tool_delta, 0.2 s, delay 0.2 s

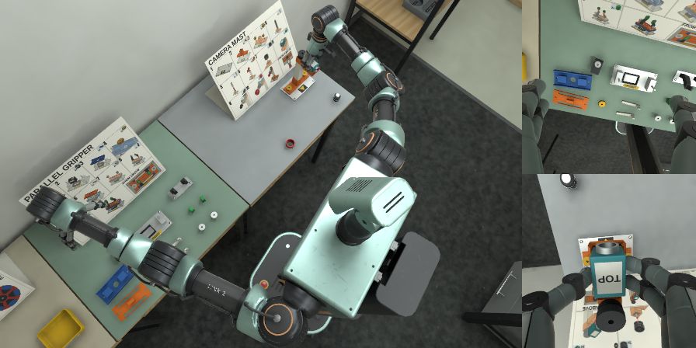R 239 1226 900, -3 100 -2, -70 -3 -71, 28, tips 0 -23 144, 12 22 146, -12 22 146. L -491 1128 232, 0 100 0, 54 0 84, 126, tips 0 75 145, 12 -74 147, -12 -74 147. Base. Camera 1434, 3 94 33, 100 -3 0

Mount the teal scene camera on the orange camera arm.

R501500506500500500485t500526487i500476491m500476491 L500500500 B500500500
